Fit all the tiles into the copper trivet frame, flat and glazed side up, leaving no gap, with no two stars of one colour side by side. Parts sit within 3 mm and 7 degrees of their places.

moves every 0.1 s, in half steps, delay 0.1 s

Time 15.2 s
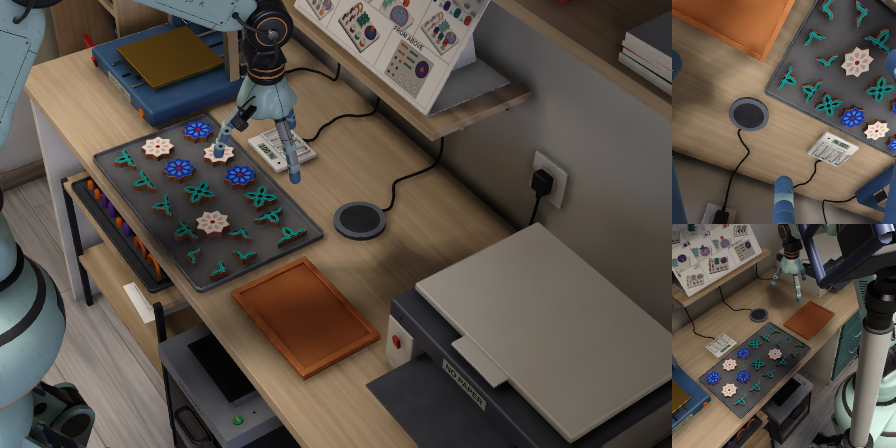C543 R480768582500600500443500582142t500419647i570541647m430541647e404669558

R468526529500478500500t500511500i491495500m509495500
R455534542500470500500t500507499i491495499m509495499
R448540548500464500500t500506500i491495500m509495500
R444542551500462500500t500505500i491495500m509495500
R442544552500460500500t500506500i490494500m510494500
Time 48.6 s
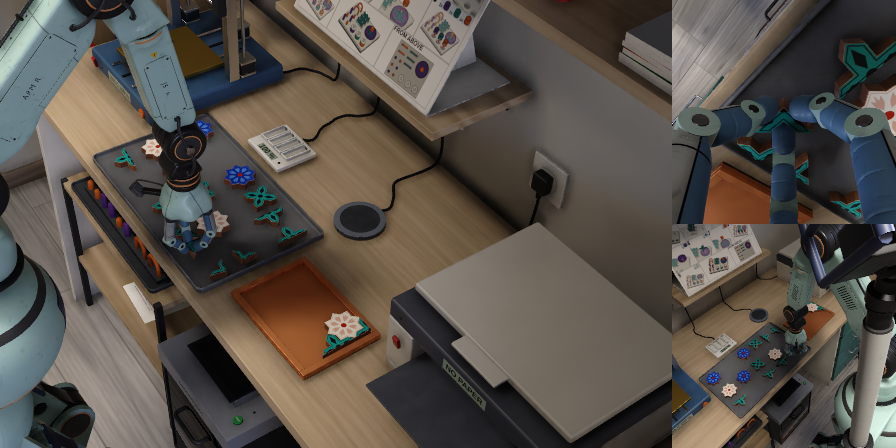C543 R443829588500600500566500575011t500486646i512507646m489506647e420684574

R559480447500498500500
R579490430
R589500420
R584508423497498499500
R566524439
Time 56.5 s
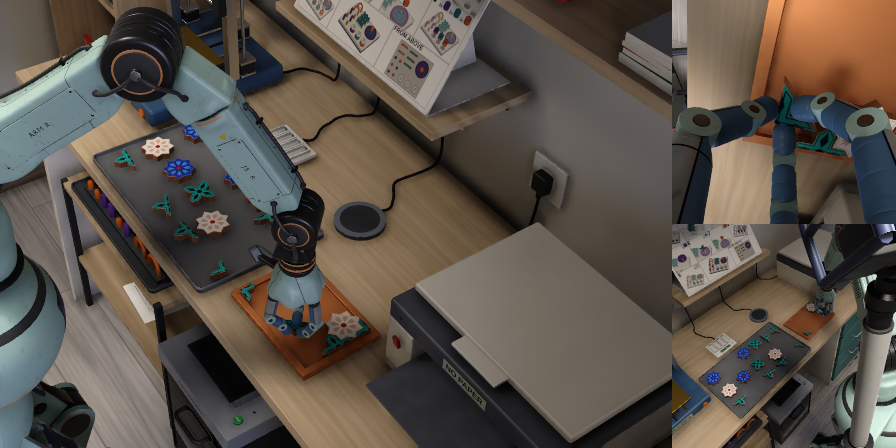C543 R495829531499600501594501534011t500487646i512507646m488507646e442699539

R512522474
hold
hold
hold
R500504500
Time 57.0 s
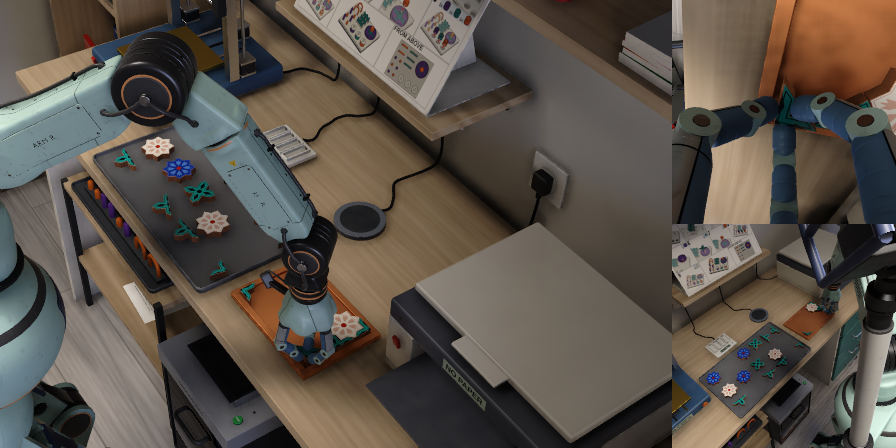C543 R497832526499600501594501533011t500487646i512507646m488507646e444702537

R499510498
R501510497i497499499m503498499
R501508497501502502500
R500506496
R499504494500500500500t500502499
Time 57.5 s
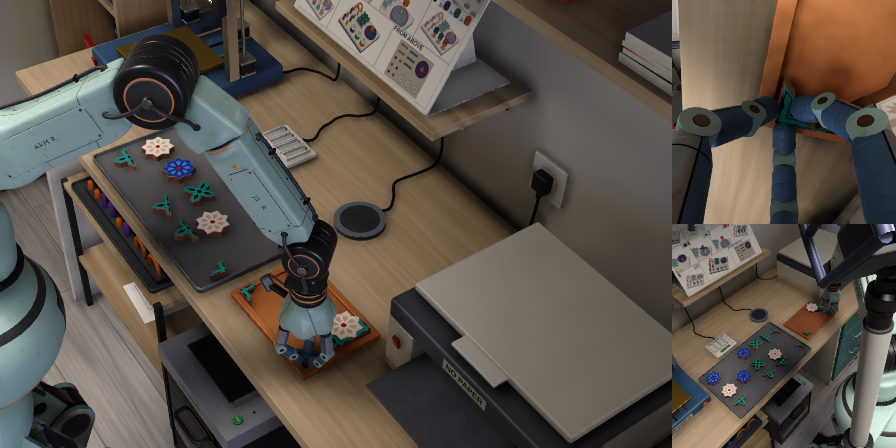C543 R497834526498600501595501532012t500487646i512507646m488507646e445704536

R499502494
R498502497
R499502498
hold
hold
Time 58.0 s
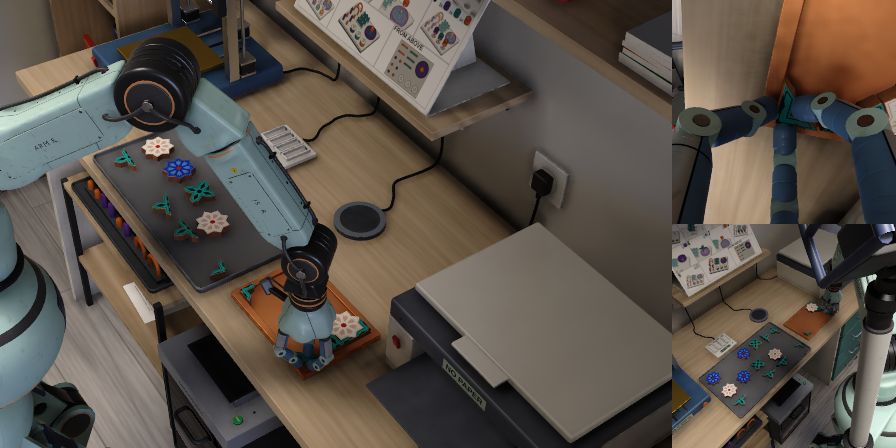C543 R497835525499600501595501532012t500487646i513508646m489507646e445704536

Rt500501499i499499499m501499499
R500500500t500499500i499500500m500499500
Rt500498500i502501500m498501500
R500496500t500496500i503502500m496502500
R500482500
R499470503t500498500m498501500
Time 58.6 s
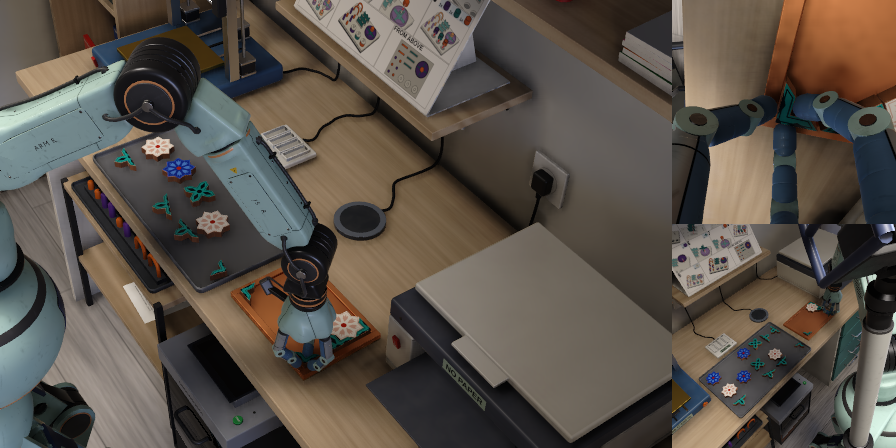C543 R497834525498600501595501533017t500484646i515509646m487508646e444703536

R493472519500496500500t500487500i511506500m489506500
R486480542500490500500t500484500i513507500m486508500
R476486571500482500500
R466486598500476500500
R459490617500472500500
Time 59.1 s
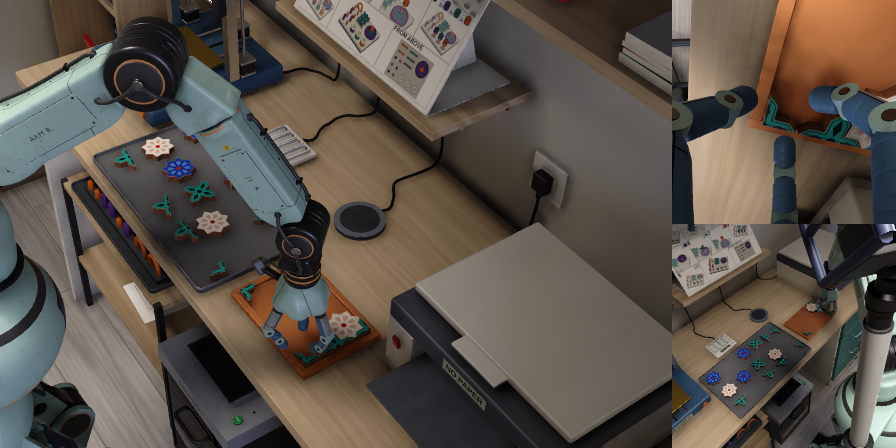C543 R492828536499600501591501542048t500468646i527516647m473516646e439696544

R457492625500470500500
R455496630503468501500
R456498628503468501500
R454498629501468502500
R454498629500470500500
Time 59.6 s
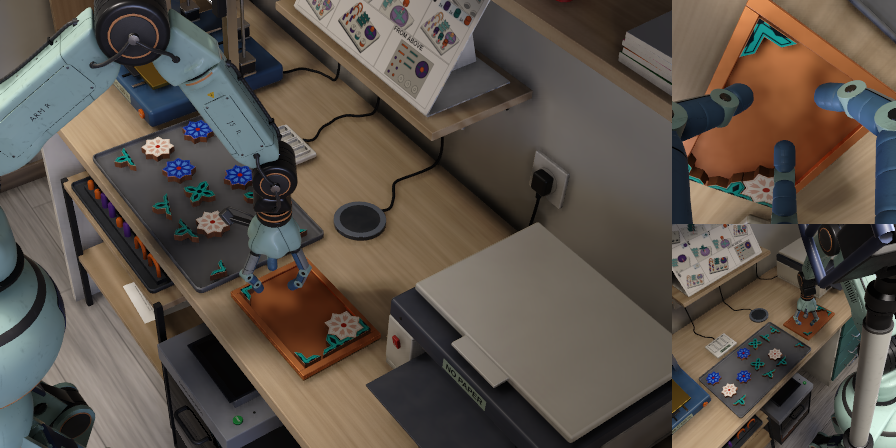C543 R480826571499600500575501566050t500467646i529516647m472517646e432691563

R456500628502470499500
R456500628503468501500
R456500628503470501500
R456500628503470501500
R457500629502468499500
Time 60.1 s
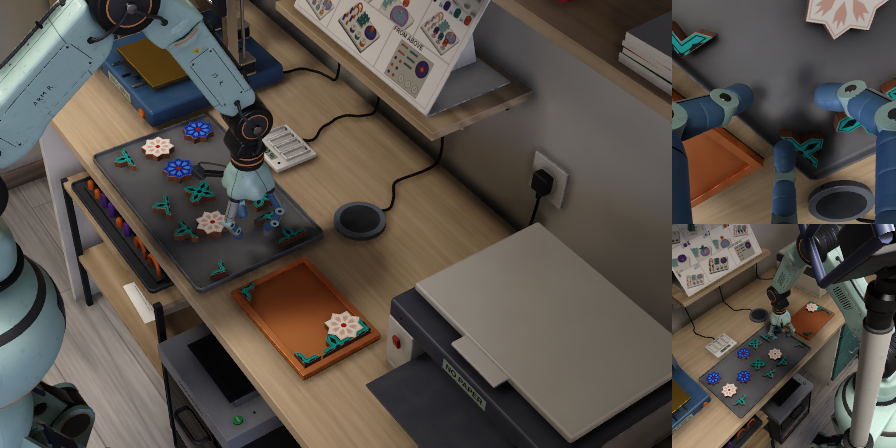C543 R467826606499600500553500585050t500467646i529516647m472517646e425692581

R456500628502468499500
R454502629501470502500
R456502628501470502500
R456502628502468499500
R456502628502468499500
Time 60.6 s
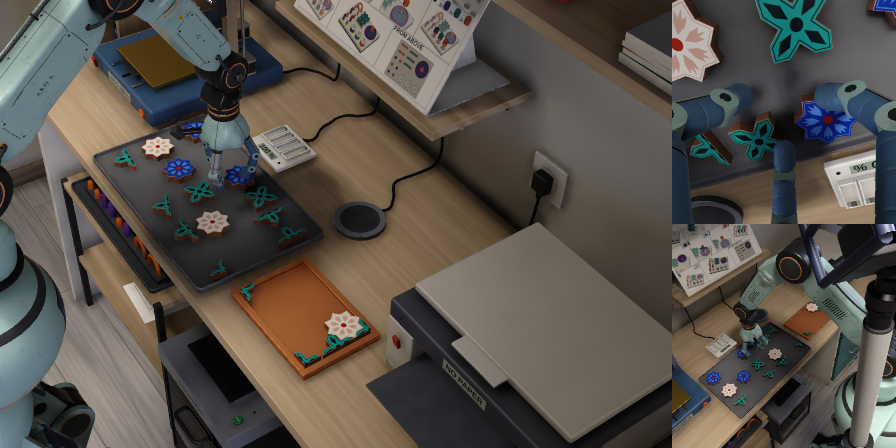C543 R454826641500600500525500597050t500467646i529516647m472517646e417699599

R457504629503470501500
R458508627503470501500
R458510619502470499500
R461512608502474499500
R473514582500480500500
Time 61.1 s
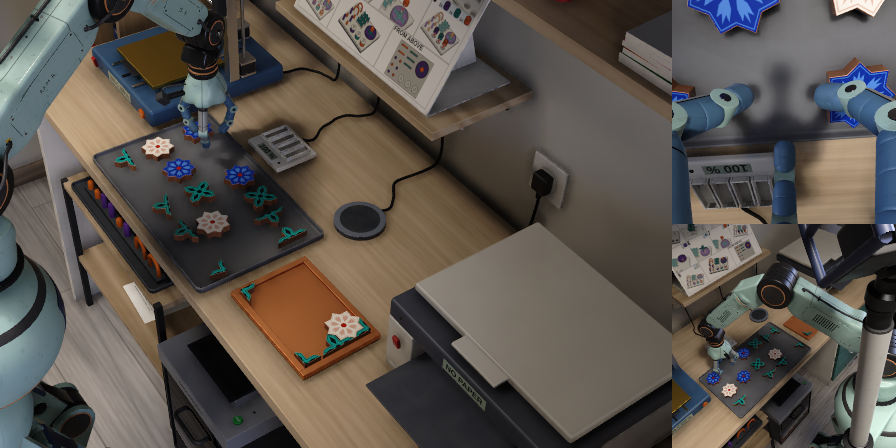C543 R441828675500600500496500600050t500467646i529516647m472517646e409714615

R483514553502488499500
R492510526503494501500
R498502508
hold
hold
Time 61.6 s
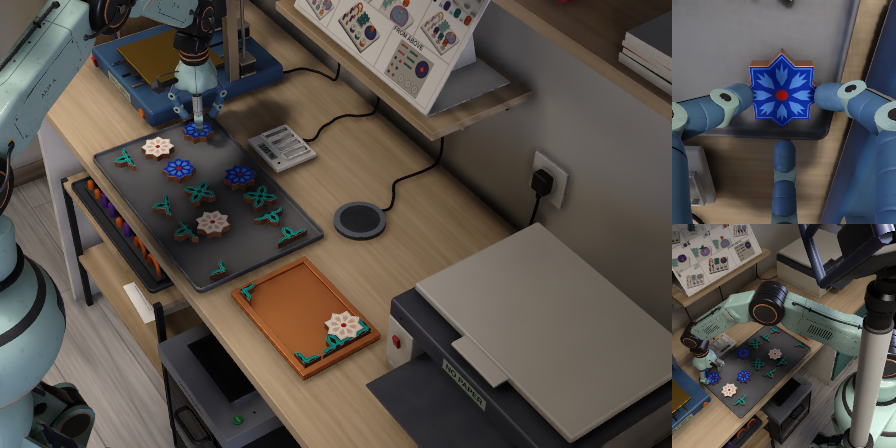C543 R438830685500600500488500599050t500467646i529516647m471517646e408720619

hold
hold
R500512500
R500524500
R500524500
R500514500
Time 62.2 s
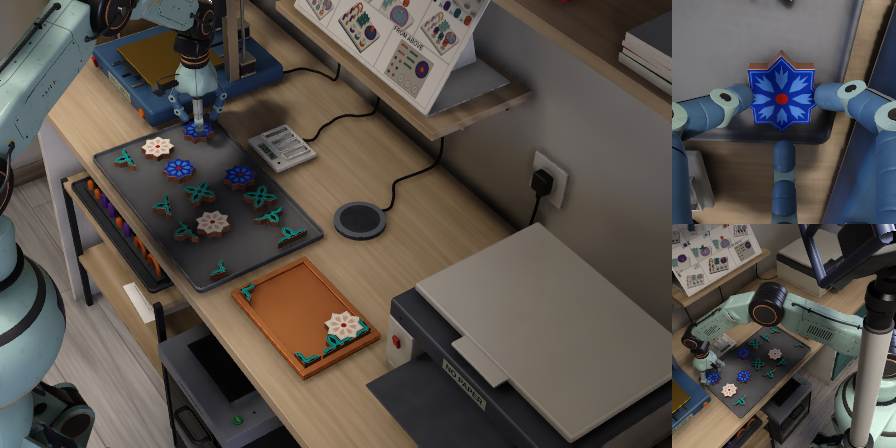C543 R438833685500600500488500599050t500467646i529516647m471517646e408722619

R500506500
hold
Rt500504500m503497500
hold
hold
